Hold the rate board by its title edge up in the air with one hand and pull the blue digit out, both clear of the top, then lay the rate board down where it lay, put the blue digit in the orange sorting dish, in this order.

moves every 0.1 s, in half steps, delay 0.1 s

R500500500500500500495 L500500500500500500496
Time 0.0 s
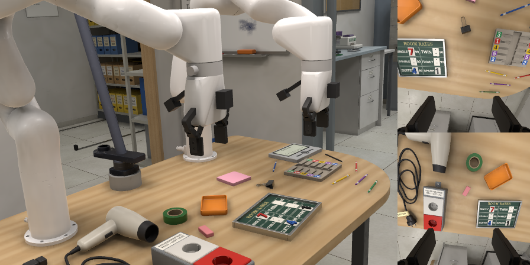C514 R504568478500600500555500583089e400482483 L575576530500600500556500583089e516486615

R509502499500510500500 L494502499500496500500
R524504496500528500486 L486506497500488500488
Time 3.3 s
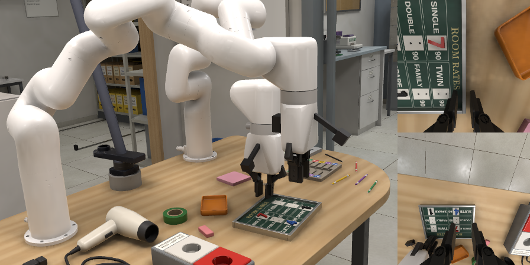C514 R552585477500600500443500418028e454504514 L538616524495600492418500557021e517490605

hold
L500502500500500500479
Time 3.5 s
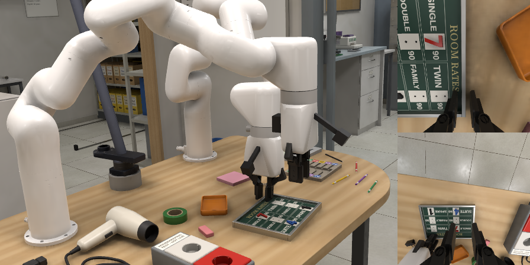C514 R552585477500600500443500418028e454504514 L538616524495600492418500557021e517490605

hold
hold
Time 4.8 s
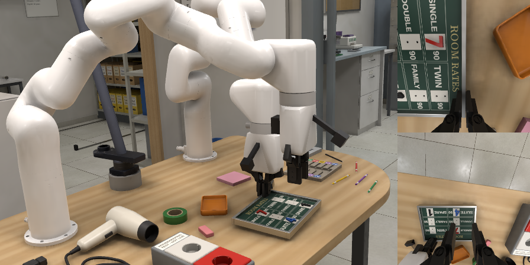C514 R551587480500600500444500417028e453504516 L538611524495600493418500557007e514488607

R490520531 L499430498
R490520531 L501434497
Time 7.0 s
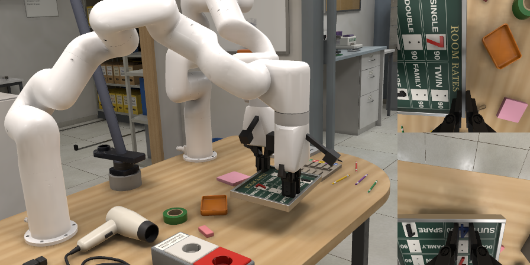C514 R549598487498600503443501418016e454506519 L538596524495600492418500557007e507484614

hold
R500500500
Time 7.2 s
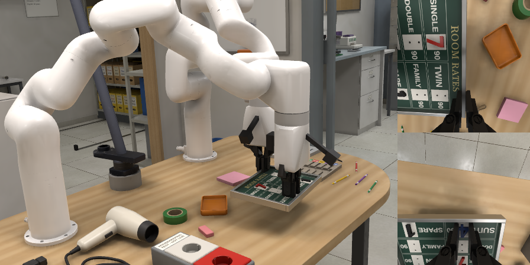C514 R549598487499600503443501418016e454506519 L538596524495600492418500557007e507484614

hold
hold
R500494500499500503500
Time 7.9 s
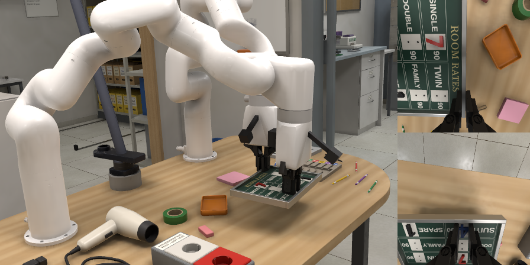C514 R549596486495600504443500418016e455507518 L538596524495599491418501557007e507484614

R499490503491500487500
R498494504486500480500
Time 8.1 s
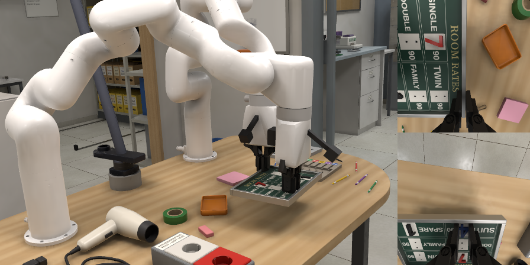C514 R549595487498600501443500418016e453505519 L538596524495600492418500557007e507484614

R497494502485500479500
R497496502488500482500
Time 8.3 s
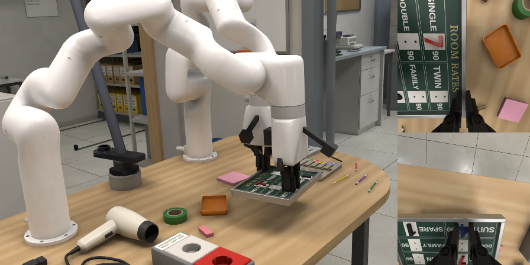C514 R549595487506600496443500418016e449502521 L538596524495600492418500557007e507484614

R498494501492500488500
R500494500501500502500
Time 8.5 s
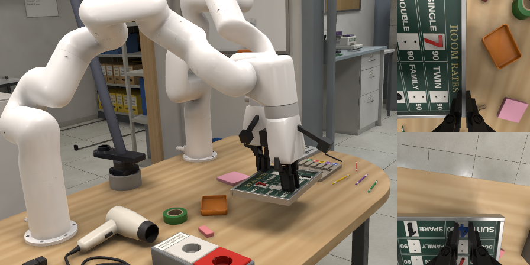C514 R549595487511599492443500418016e446501523 L538596524495600492418500557007e507484614

R502492499508500512500
R500492500508500512500
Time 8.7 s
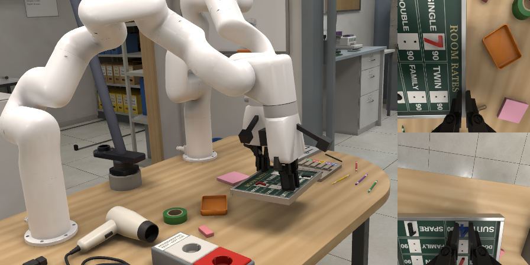C514 R549594487509599494443500418016e447501522 L538596524495600491418501557007e507484614

R500492500 L502500499
R500494500
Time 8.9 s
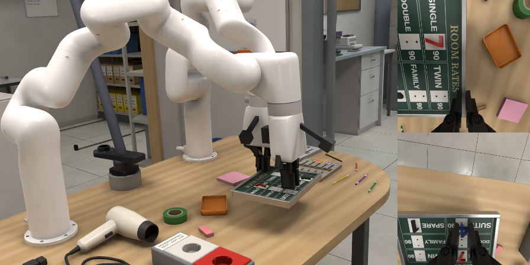C514 R549593487505600496443500418016e449502521 L538596524495600492418500557007e507484614

hold
hold
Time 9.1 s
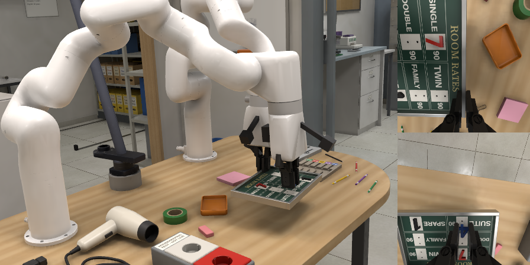C514 R549593487505600497443500418016e449502521 L538596524495600492418500557007e507484614

hold
L500516500
L500534500
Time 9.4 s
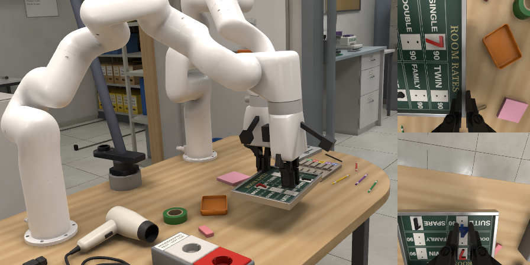C514 R549593487505600497443500418016e449502521 L539597523495600492418500557007e508484614

L498558501
L499566498
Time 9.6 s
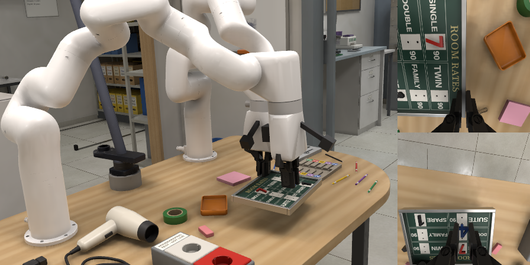C514 R549593487505600497443500418016e448502521 L539602524495600493418500557007e510485611

L499566498
L500558500
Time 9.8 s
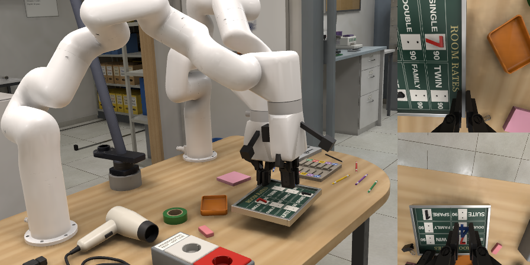C514 R549593487505600497443500418016e448502521 L538609524495600493418500557007e514487608

L500542500
L498528501
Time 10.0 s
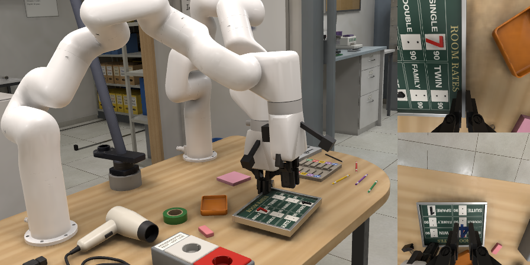C514 R549593487505600497443500418016e448502521 L538614524495600493418500557007e516489606

L499514498
hold
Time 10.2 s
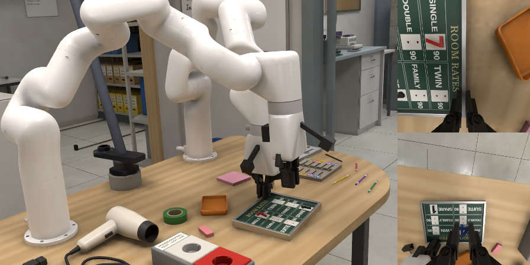C514 R549593487505600497443500418016e448502521 L538616524495600492418501557007e517489605

hold
hold
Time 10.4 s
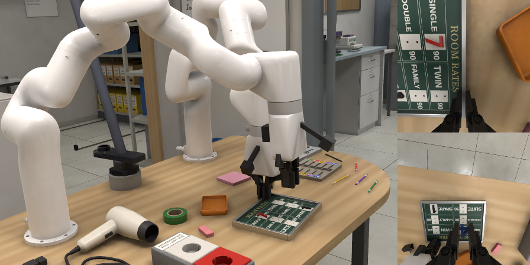C514 R549593487505600497443500418016e449502521 L538616523495600492418501557007e517489605

R481492496499498503500 L501502502503500501514
R457484493499496503500
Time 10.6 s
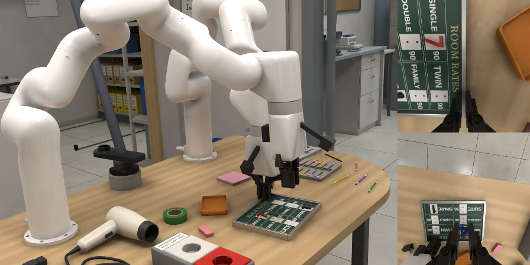C514 R548592487504600496443499418016e448501521 L538616523495600492418500557007e517489605

R428474491500492500500e437452493
R406474494501490502500e417440482 L500496500
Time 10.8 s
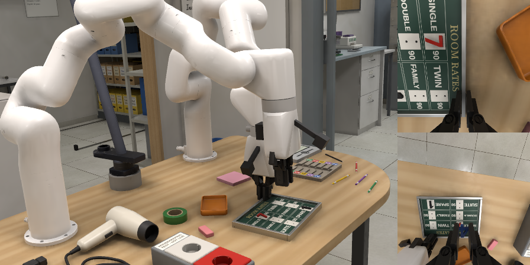C514 R542590486504600497445499416016e442497520 L538616524495600493418500557014e517490605

R390476503501486502500e400434464 L498476501
R389484508501486504500 L501454504
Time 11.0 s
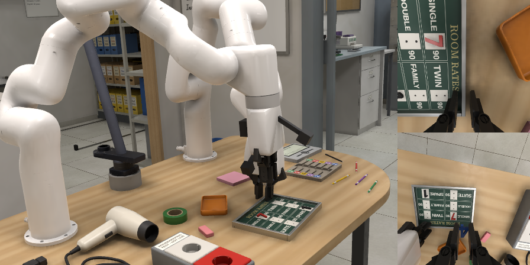C514 R531587486505600497449500414016e432490517 L538615524495600493418500557021e516489605

R402498519501486504500 L503442515
R419504527501488504500 L505446533
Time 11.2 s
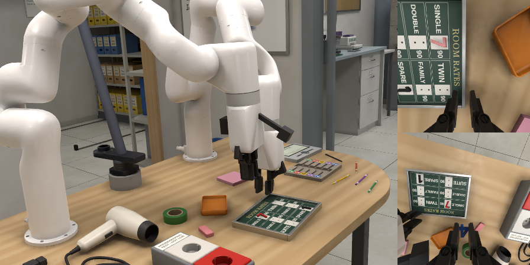C514 R521586488504600498453500412016e422484509 L539609525495600493418500557021e513487609

R429516532502486506500e443478336 L507450542
R435526547501486504500e461496345 L514448559
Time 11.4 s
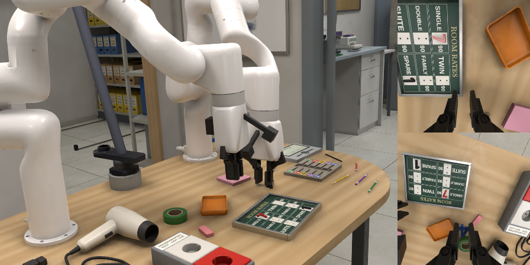C514 R514588491502600499457500410016e416482494 L539603529495600493418500557021e509484614

R439534571501482502500e475504408 L516448584
R455540597501480502500e498500497 L521448602
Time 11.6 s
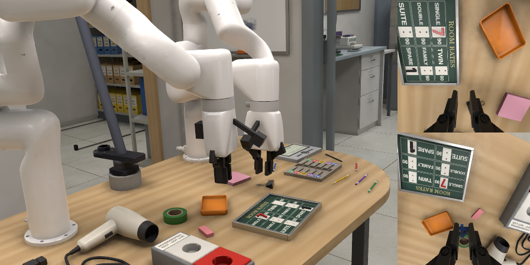C514 R509590495502600499461500408016e414482486 L540600534495600493418500557021e506483616

R469554596501482504500e519496570 L520452603
R487558594501484502500e525500638 L516460584
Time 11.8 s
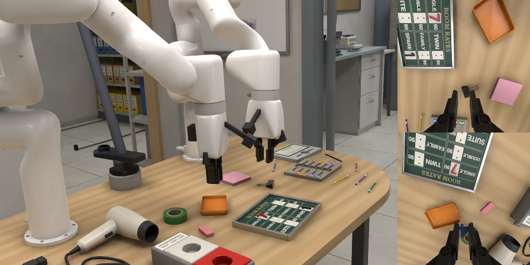C514 R505596507500600500468500405016e415482489 L543593547495600492418501557021e493481627

R498560589500488500500e523514664 L513470564
R504560563502492499500e523524632 L506482537
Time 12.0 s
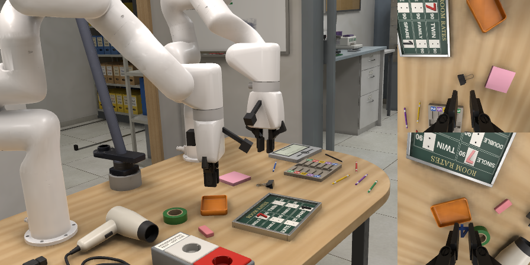C514 R504602516499600499473499404016e417483506 L544590553495600492418501557021e488481631

R505556533
R503538508 L502498503
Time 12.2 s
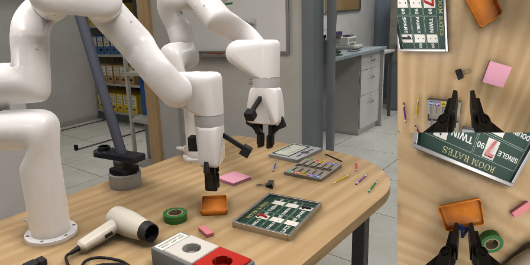C514 R504608520499600499475499403016e420485515 L545589555495600492418500557021e486481632

hold
R502502499
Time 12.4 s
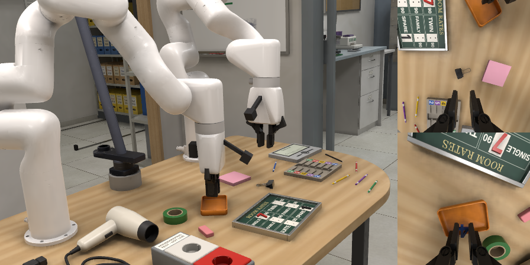C514 R505610520500600500475500403016e421486517 L545589556495600493418500557021e486481632

L500500500500500500500
R500500500
R500504500
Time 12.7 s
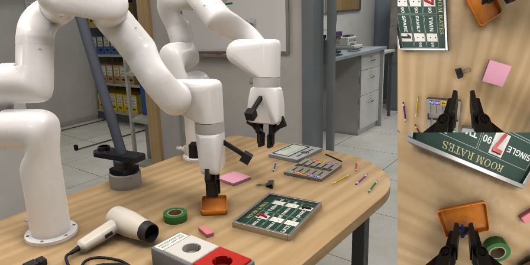C514 R505610520500600500475500403016e421486517 L545589556495600493418500557021e486481632

R500518500
R500528500
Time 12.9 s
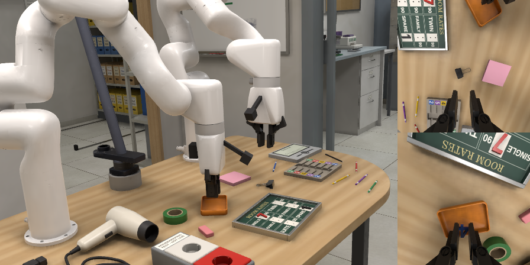C514 R505611520500600500475500403016e421487518 L545589556495600493418500557021e486481632

R500532500
R502524499
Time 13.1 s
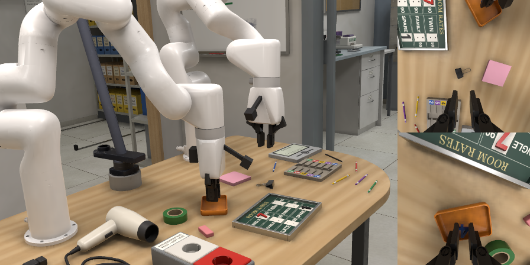C514 R504614520500600500475500403016e423488520 L545589556495600493418500557021e486481632

R500514500
hold
